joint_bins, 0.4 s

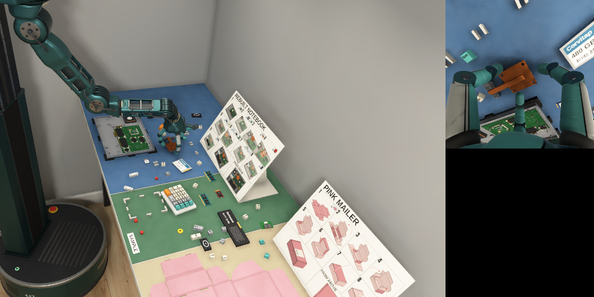R joints -15 28 64 31 -64 128, 552 180 24, 0 0 -100, -49 -87 0, 70, tips 0 -42 153, 38 22 153, -38 22 152. Torso joints 755. Base. Camera 768 -1240 1139, 0 79 -61, 99 10 14

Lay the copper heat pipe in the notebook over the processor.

128 128 127 128 128 128 85 128 132 127 123 125 127 132 126 127 128 128 128 128
